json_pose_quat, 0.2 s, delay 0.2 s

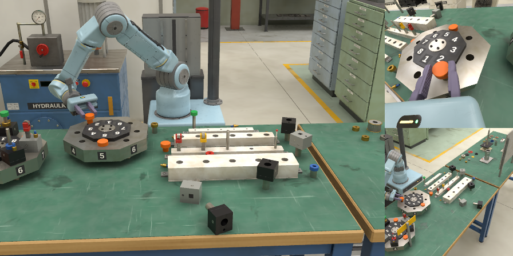R 405 -310 105, 80 53 -26, 55 -83 1, 32. Base. Camera 1800 0 655, -92 4 -40, 5 100 0
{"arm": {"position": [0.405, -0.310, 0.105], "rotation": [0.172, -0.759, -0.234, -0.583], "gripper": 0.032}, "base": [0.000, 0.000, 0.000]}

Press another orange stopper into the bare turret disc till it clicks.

{"arm": {"position": [0.405, -0.311, 0.094], "rotation": [0.173, -0.759, -0.233, -0.583], "gripper": 0.021}}
